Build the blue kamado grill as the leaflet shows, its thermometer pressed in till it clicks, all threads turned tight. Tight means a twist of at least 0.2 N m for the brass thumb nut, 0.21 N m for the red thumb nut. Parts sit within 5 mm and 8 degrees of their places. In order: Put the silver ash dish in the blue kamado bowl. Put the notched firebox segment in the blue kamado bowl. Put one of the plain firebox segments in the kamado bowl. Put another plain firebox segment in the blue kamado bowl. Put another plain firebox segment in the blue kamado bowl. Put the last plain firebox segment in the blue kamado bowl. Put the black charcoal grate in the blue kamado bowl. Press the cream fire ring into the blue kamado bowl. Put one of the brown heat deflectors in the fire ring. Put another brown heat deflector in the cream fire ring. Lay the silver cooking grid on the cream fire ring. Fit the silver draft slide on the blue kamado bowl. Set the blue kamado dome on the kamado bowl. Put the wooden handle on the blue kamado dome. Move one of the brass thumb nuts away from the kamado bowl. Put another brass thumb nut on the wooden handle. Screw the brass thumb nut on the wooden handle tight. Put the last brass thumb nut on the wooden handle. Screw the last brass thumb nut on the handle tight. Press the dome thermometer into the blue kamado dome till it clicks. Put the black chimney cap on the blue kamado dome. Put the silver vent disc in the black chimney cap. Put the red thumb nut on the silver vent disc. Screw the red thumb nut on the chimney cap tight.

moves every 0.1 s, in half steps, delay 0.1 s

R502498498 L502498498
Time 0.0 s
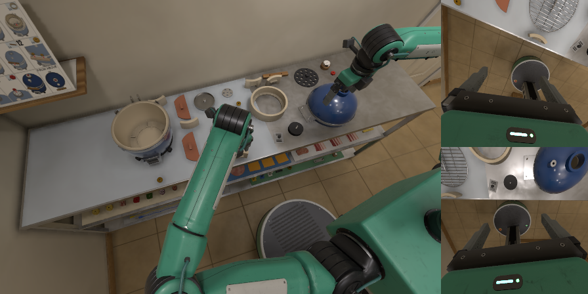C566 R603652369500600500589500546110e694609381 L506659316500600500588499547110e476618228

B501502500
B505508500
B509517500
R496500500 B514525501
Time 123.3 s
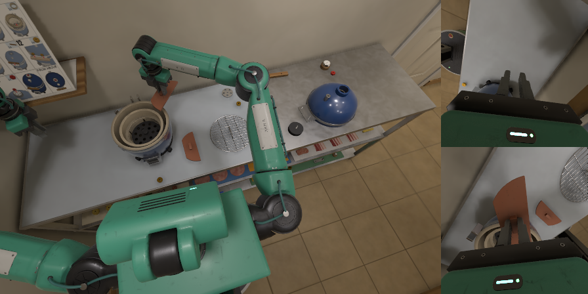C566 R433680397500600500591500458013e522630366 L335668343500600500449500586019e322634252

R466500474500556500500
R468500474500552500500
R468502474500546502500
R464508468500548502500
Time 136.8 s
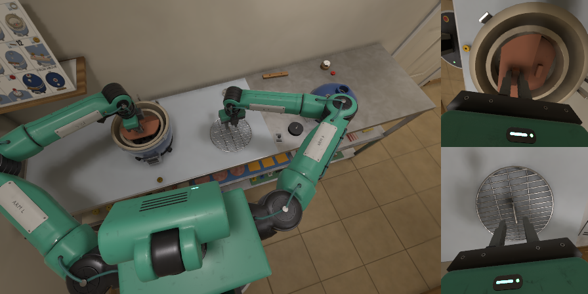C566 R509720378500600500596500529035e597650351 L413692359500600500471500596013e344628296

hold
L504514496500498500500
L506532494
L506546494
L502550498
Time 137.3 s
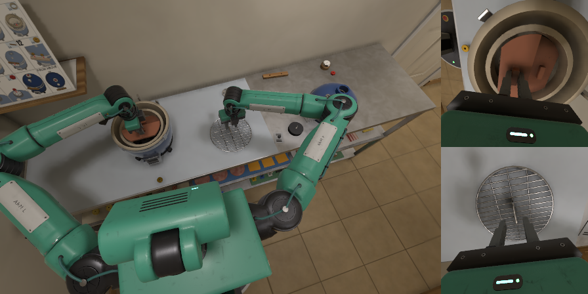C566 R509720378500600500596500529035e597650351 L413696359500600500470500595013e344630296

L500542498
L500528498
L500512496
hold
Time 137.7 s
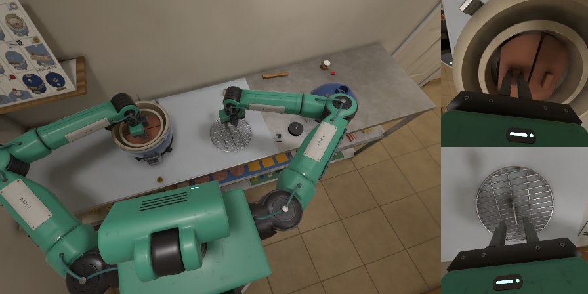C566 R509720378500600500596500529035e597650351 L414705359500600500470500595013e344635298

hold
R500518498502500500491
R500538496
R500552496
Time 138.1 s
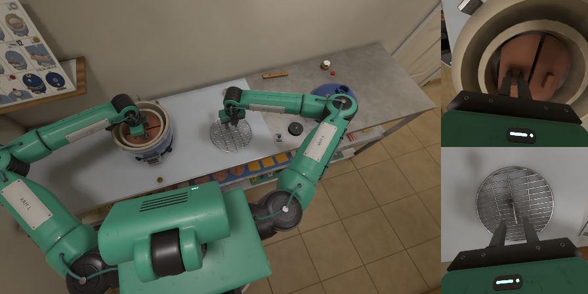C566 R509720378500600500596500529035e597650351 L414706359500600500470500595013e344635298

R500554498
R500542498
R500524498
hold
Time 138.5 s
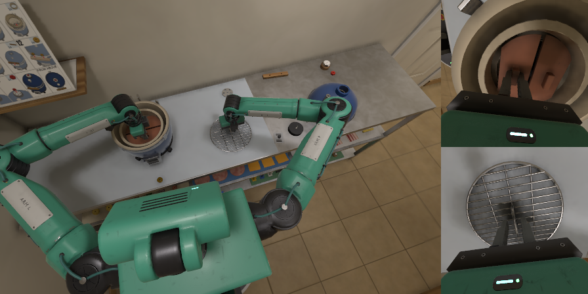C566 R509732378500600500596500529026e596655352 L414706359500600500470500595013e344635298

R500500498
hold
R500498498
R500498498500500500474 L500500498500500500522
hold
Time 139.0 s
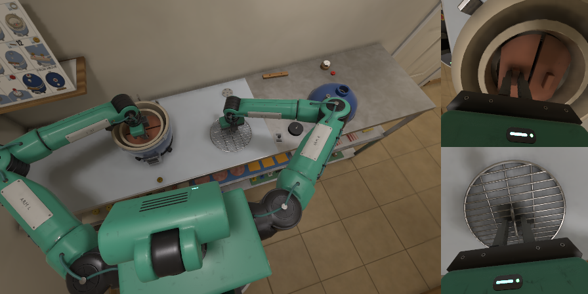C566 R510734378500600500596500529026e596655352 L414706359500600500470500595013e344635298

hold
hold
R500496498 L500496498
R496482498 L500484498
R490462496500506500500 L498466496
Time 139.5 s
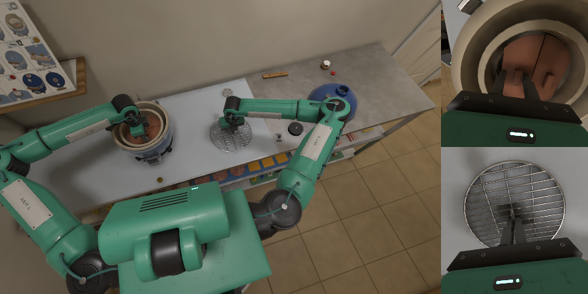C566 R510734378500600500596500529005e596655352 L414706359500600500470500595035e344635298

R472434494500518500500 L492444482e494468482
R454410491500528500500 L484428466
R444398489500534500500 L475418454
R442398491500536500500e456456525 L469418446
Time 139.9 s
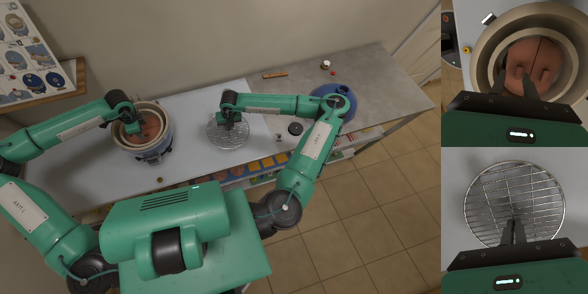C566 R504722377500600500598500518005e593651354 L412695356500600500470500595035e342629294

R444400491500536500500e454450523 L469424440
R444402491502536500500e446454523 L469432436
R440408491502536500500e442456523 L465444430
R436416489500536500500e438454521 L461458423
